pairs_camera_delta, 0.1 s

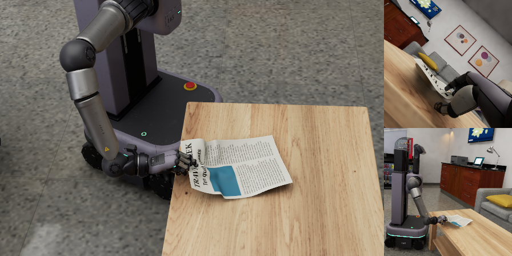R -8 110 1732, 73 42 54, 68 -52 -52, 19, tips 13 17 104, 13 62 106, 5 37 62, -9 34 56. Camera 1699, -5 -74 -67

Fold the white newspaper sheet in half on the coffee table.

position x=+11 y=-2 z=-1 rotation rx=-0.1 ry=+0.0 rz=+0.1 grip=+1 thumb thumb_x=+0 thumb_y=+0 thumb_z=+0 index index_x=+0 index_y=+0 index_z=+0 middle middle_x=+0 middle_y=+0 middle_z=-1 ring ring_x=+0 ring_y=+0 ring_z=+0
